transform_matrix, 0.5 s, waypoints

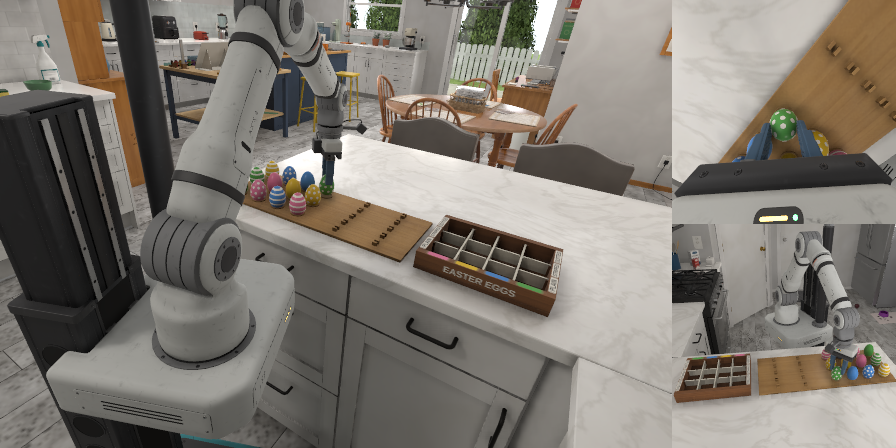R 165 565 65, 0 0 -100, 37 -93 0, 36. Base. Camera 322 -434 475, -11 87 -48, 99 15 6
matrix: 0.927 0.374 -0.001 0.165 0.374 -0.927 -0.003 0.565 -0.002 0.003 -1.000 0.065; gripper: 0.036
base: 0.000 0.000 0.000

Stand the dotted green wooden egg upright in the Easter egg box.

matrix: 0.928 0.374 -0.001 0.248 0.374 -0.927 -0.003 0.527 -0.002 0.002 -1.000 0.095; gripper: 0.033
